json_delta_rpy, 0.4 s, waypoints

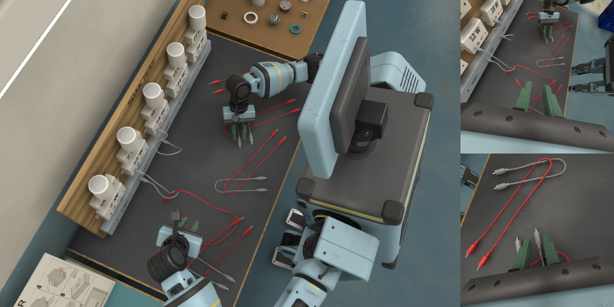R 413 -102 36, -23 44 -87, 88 47 0, 24. L 403 307 292, 7 -63 -77, -100 -9 -2, 24. Base. Camera 219 489 1446, 13 -34 -93, -92 -39 1

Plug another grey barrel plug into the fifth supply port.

{"right": {"position": {"x": -2.9, "y": 3.9, "z": -23.4}, "rotation": {"roll": 0.0, "pitch": -0.1, "yaw": 0.0}}, "left": {"position": {"x": 0.0, "y": -0.1, "z": -0.2}, "rotation": {"roll": 0.0, "pitch": 0.2, "yaw": 0.5}}, "base": {"forward": -0.2, "left": 0.1, "turn_left": 0.0}}
